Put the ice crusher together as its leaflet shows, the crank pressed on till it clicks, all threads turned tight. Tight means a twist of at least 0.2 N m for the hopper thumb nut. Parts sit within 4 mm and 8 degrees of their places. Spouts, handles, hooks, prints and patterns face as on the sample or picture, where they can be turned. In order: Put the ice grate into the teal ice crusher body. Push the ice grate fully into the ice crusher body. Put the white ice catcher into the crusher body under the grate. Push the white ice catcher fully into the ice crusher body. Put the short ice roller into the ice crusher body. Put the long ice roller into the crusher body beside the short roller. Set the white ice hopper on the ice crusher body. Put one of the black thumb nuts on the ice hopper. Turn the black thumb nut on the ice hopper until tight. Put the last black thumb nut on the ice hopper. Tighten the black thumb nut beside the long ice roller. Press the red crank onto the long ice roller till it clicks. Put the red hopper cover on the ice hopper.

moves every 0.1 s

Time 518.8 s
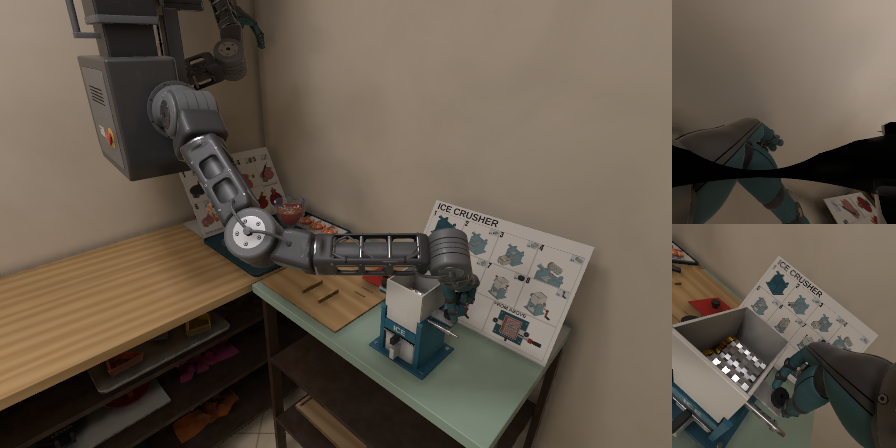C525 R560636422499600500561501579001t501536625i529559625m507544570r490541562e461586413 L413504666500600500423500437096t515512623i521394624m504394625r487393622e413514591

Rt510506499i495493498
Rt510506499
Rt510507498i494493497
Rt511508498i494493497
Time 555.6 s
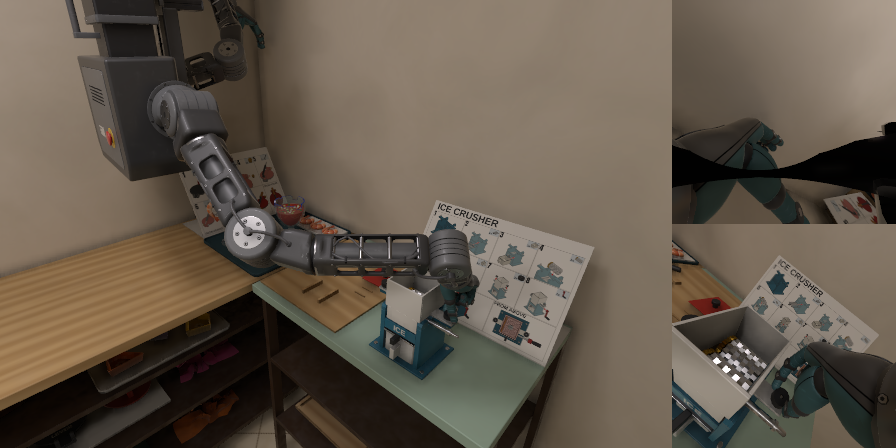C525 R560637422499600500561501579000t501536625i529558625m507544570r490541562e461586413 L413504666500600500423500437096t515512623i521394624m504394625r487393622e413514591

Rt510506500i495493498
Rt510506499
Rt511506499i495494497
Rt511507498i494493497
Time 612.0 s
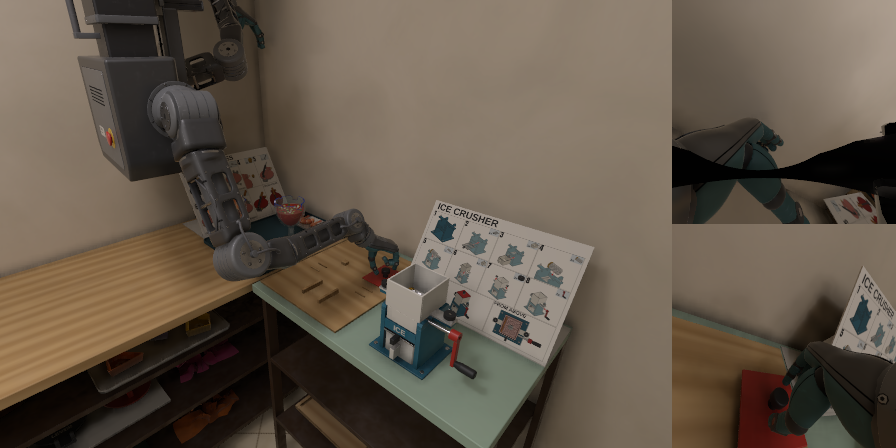C525 R536663512513599503596487526028t515517624i515576625m506543574r490540566e447608435 L413504666500600500423500437096t515512623i521394624m504394625r487393622e413514591

hold
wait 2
Rt500505500i500495500
hold
Rt500505500
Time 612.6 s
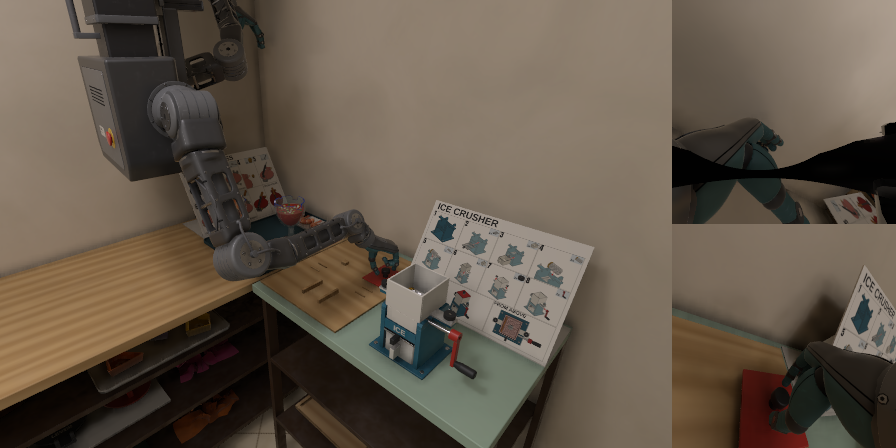C525 R536663512513599503596487526023t515520624i515573625m506543574r490540566e447608435 L413504666500600500423500437096t515512623i521394624m504394625r487393622e413514591

Rt500504500i500496500
Rt500504500i500496500
Ri500496500
Rt500504500i500495500
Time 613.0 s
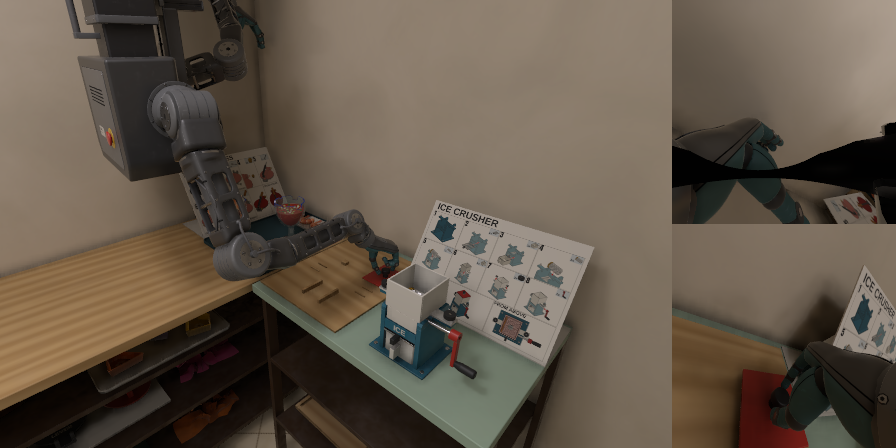C525 R536663512513599503596487526017t515525624i515569625m506543574r490540566e447608435 L413504666500600500423500437096t515512623i521394624m504394625r487393622e413514591

Rt500504500
Rt500504500i500495500
Rt500501500i499500500
Rt501506498i501493498m500500499r500500499
R500501500t501514496i502486495m500500497r500500497
Rt502519494i503480493
R500500500m500500497r500500497
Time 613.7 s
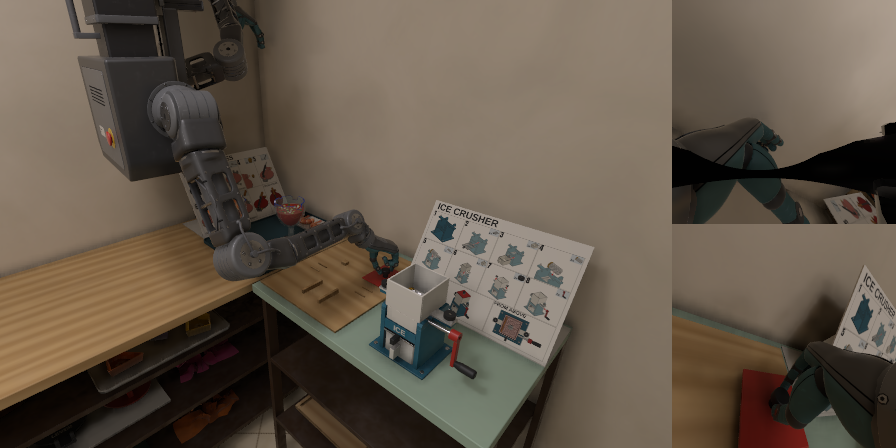C525 R536663512513599503596487526010t515529624i515564625m506544571r490540563e447608435 L413504666500600500423500437096t515512623i521394624m504394625r487393622e413514591

Ri503482494m500500497r500500497
Rm500500497r500500497
Rm500500497r500500497
hold
Rm500500497r500501497
R500497500
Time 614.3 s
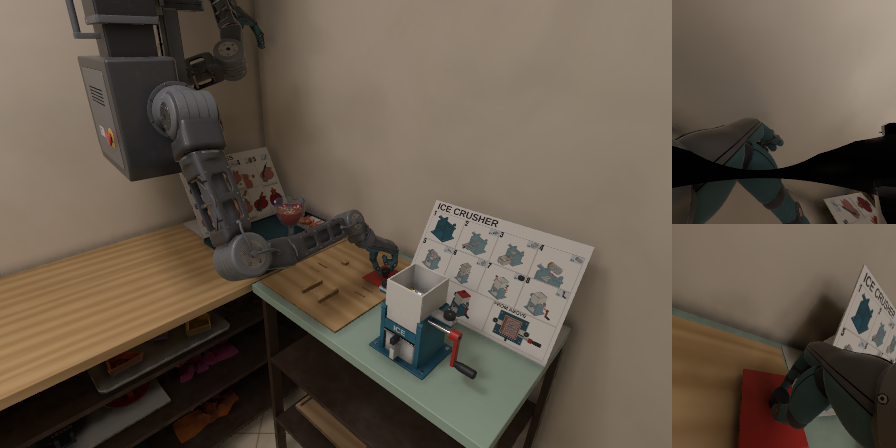C525 R536663512513599503596487526010t515529624i515564625m506544567r490541559e447608435 L413504666500600500423500437096t515512623i521394624m504394625r487393622e413514591

R500491500m500500497r500501498
R501479500
R501465500m500501498r500501499
R501454500e510491490
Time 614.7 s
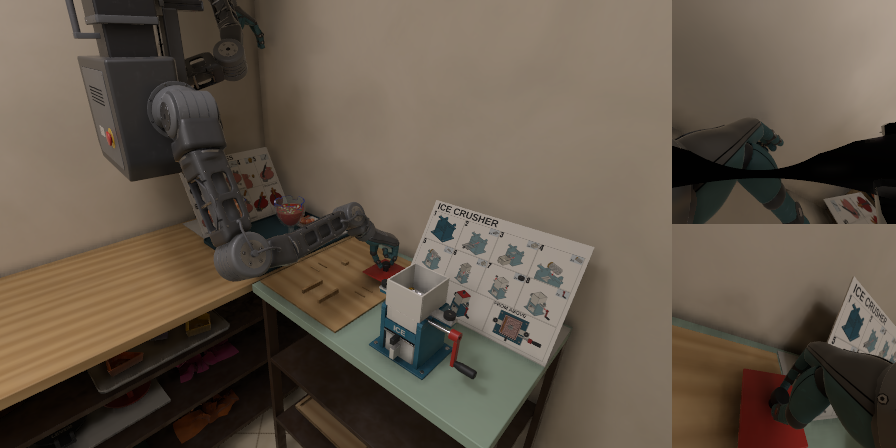C525 R536655512513599503596487526011t515529624i515564625m506544564r490542557e448607434 L413504666500600500423500437096t515512623i521394624m504394625r487393622e413514591

R500448500e513490491
R500445500e514491493
R500445500e515491496
R500446496
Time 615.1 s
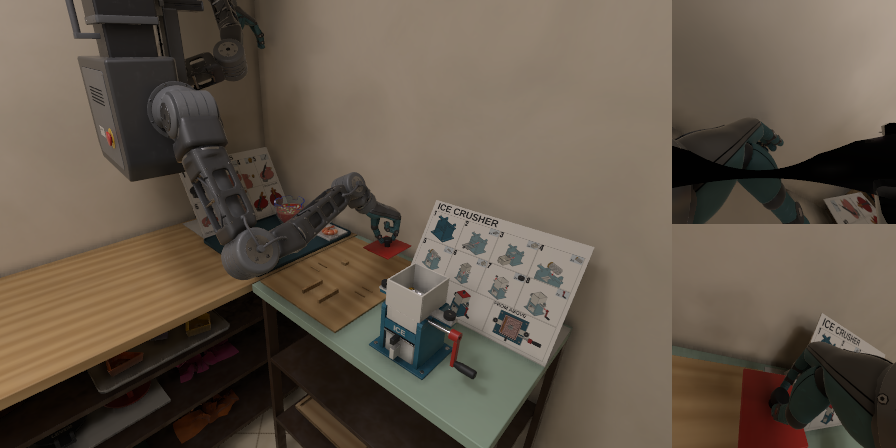C525 R537633512513599503596487526011t515529624i515564625m506545564r490542556e453603431 L413504666500600500423500437096t515512623i521394624m504394625r487393622e413514591

R502448488500500501500
R502456477
R503466465500500501500
R503478457500500502500
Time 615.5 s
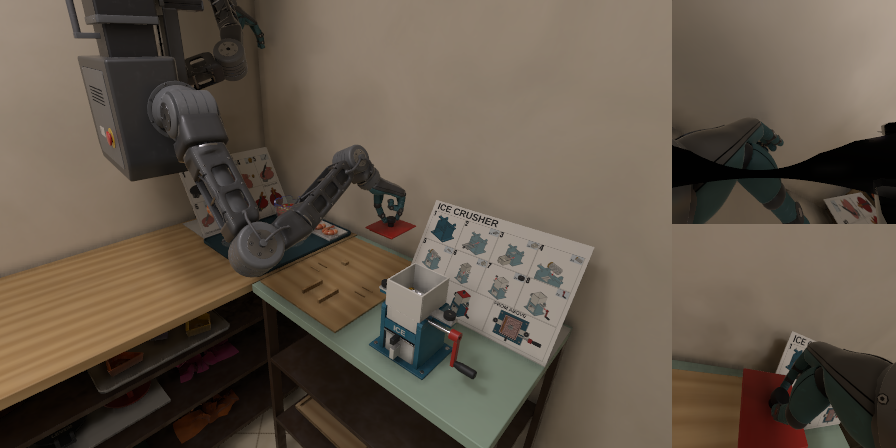C525 R538614503512599504596487526011t515529624i515564625m506545564r490542556e457598425 L413504666500600500423500437096t515512623i521394624m504394625r487393622e413514591

R503487452
R503493451500501501500
R503495450500501501500
R504495450500500502500
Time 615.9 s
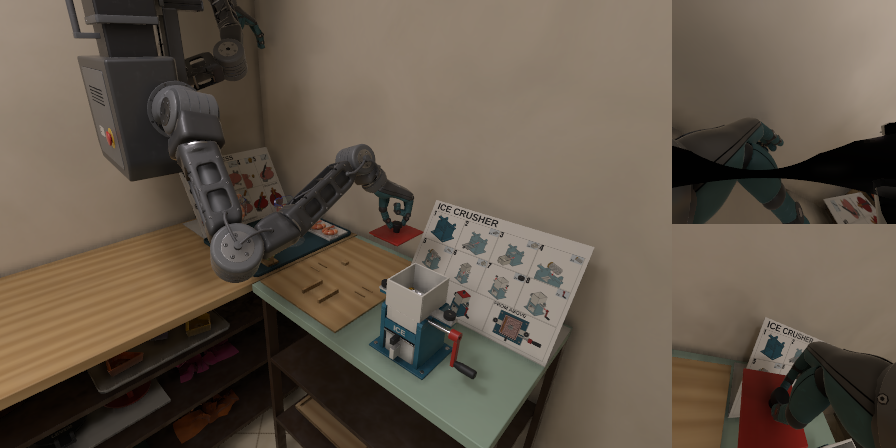C525 R539611485510599504596489525011t515529624i515564625m506545564r490542556e449594414 L413504666500600500423500437096t515512623i521394624m504394625r487393622e413514591

R504495450
R504495450
R504495451500501501500
R504495450499501502500
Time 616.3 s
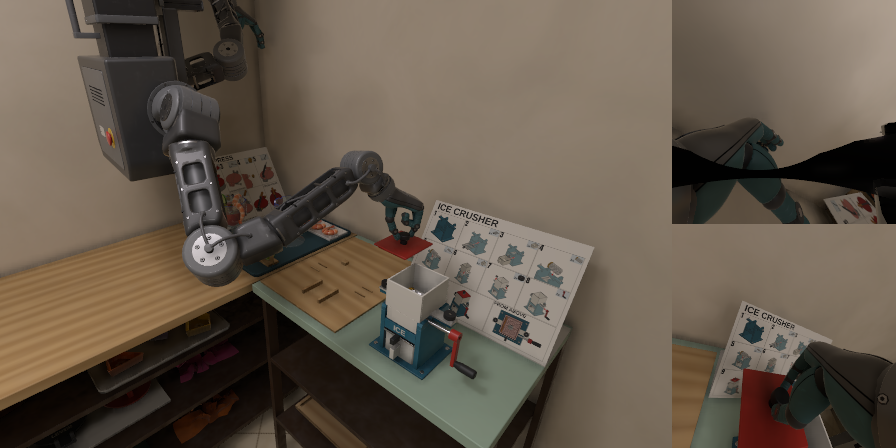C525 R540609461508600504596491525011t515529624i515564625m506545564r490542556e441593408 L413504666500600500423500437096t515512623i521394624m504394625r487393622e413514591

R504495450
R504497453500500502500
R506500458500500502500e495493492
R509504469500500502500
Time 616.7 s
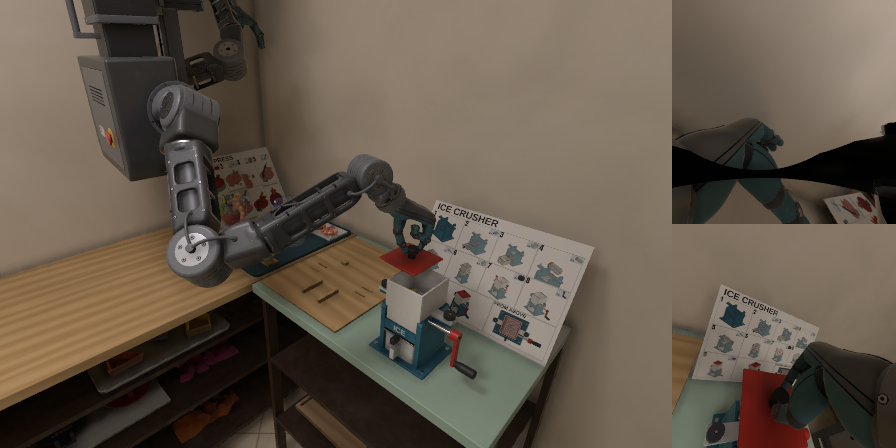C525 R542608441505600504597494525011t515529624i515564625m506545564r490542556e437591405 L413504666500600500423500437096t515512623i521394624m504394625r487393622e413514591

R510507484499500502500
R509507496
hold
hold
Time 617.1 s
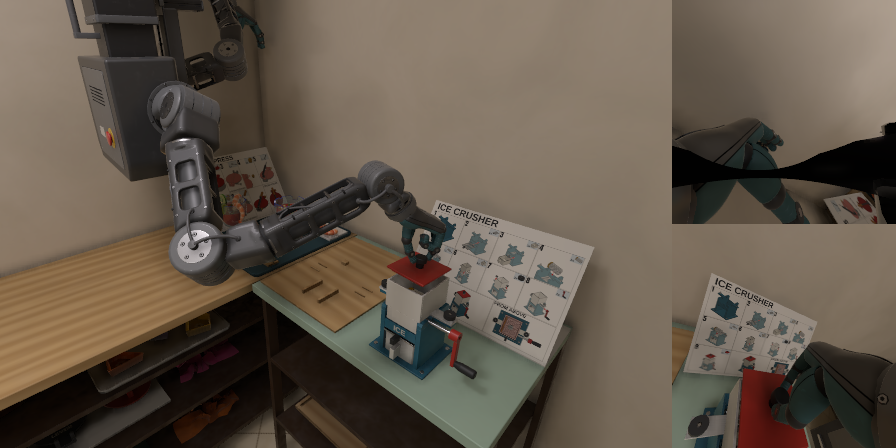C525 R545610437503600503597496525011t515529624i515564625m506545564r490542556e439589404 L413504666500600500423500437096t515512623i521394624m504394625r487393622e413514591

Rt500518494m500500499r499501499
hold
hold
R500501500500500501500
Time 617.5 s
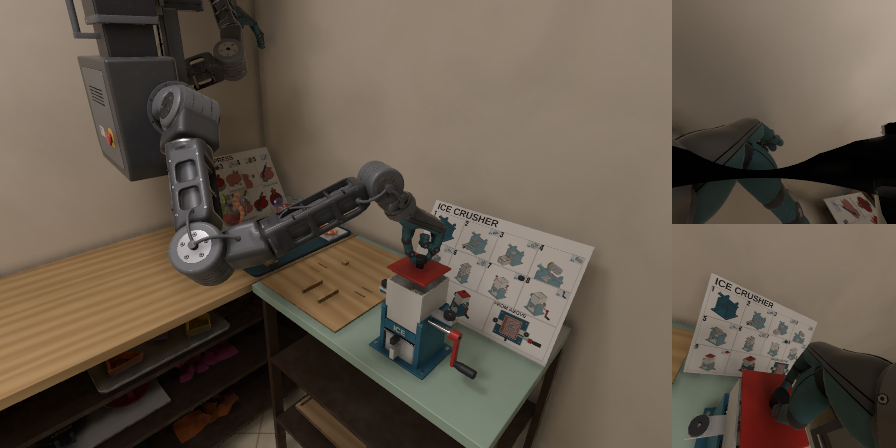C525 R545610437504600503597496525011t514529624i515564625m506545563r489543556e439589404 L413504666500600500423500437096t515512623i521394624m504394625r487393622e413514591

R499502500
R499503500500500501500
R499504500500500502500
R500505500
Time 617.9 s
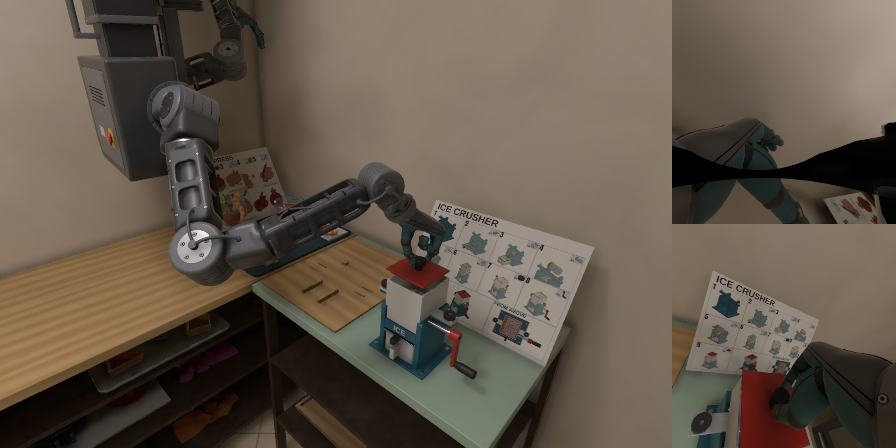C525 R545612437501600503597498525011t514529624i515564625m506545563r489543556e439589404 L413504666500600500423500437096t515512623i521394624m504394625r487393622e413514591

R500505500500500501500t502518494
R500505500
R501504500
R502503500500500499500
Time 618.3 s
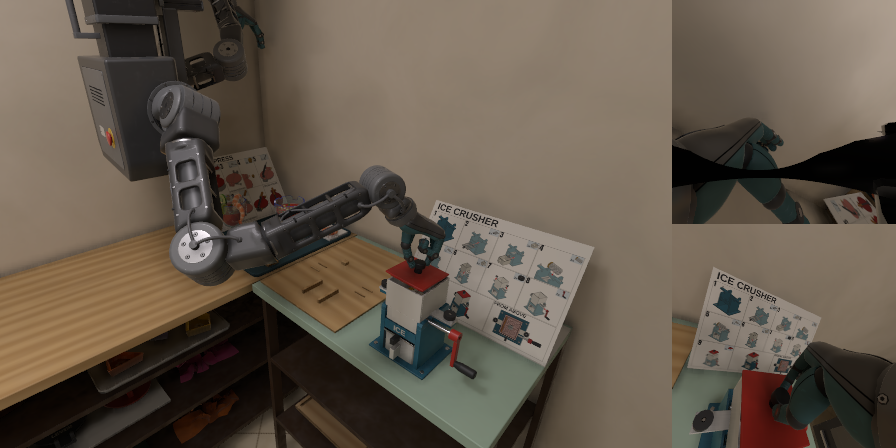C525 R545614437501600503597499525011t514529624i515564625m506545563r489543556e439589404 L413504666500600500423500437096t515512623i521394624m504394625r487393622e413514591

R502503500500500498500
R501502500500500498500
R500502500500499497500
R499502500500499496500
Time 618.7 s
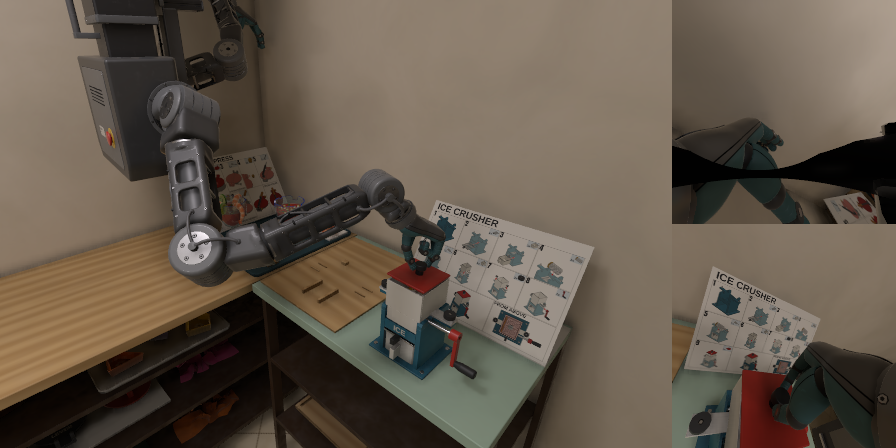C525 R545615437504600503597496525011t514529624i515564625m506545563r489543556e437590405 L413504666500600500423500437096t515512623i521394624m504394625r487393622e413514591

R498503500500500496500
R498502500500501496500
R498502500500500497500
R499502500500500498500
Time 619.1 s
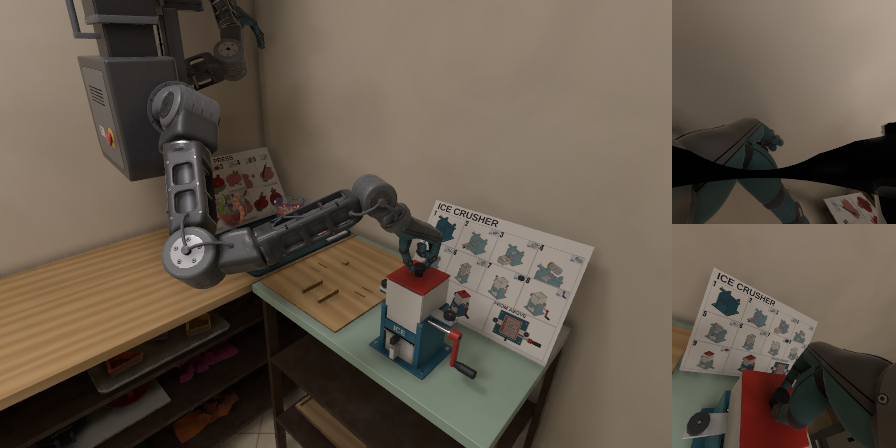C525 R545616437509600503596490525011t514529624i515564625m506545563r489543556e434592406 L413504666500600500423500437096t515512623i521394624m504394625r487393622e413514591

R499502500t503518495
R499501500
hold
hold
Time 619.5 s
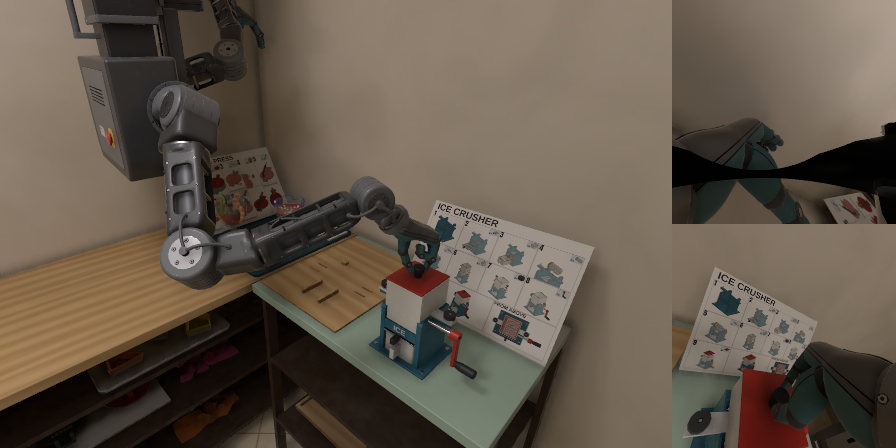C525 R544616437510599503596490525011t515529624i515564625m506545563r489543556e433593406 L413504666500600500423500437096t515512623i521394624m504394625r487393622e413514591

R500500500t501514496i502487496
Rt501505499i501495499
Rt500499500i500501500
Rt500497500i500503500
Rt500495500i500505500
Rt500482500i500518500m500499505r500498504
Rm500498507r501497506
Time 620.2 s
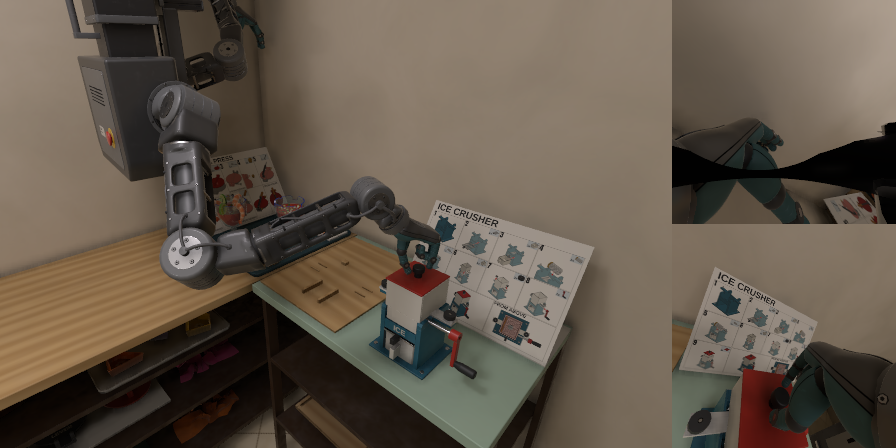C525 R544616437510599503596490525028t515517624i515577625m506544565r489542558e433593406 L413504666500600500423500437096t515512623i521394624m504394625r487393622e413514591

Rt500488500i500512500m500499509r501498507
Rm500500506r500499506
Rm500501504r500500504
Rr500500503
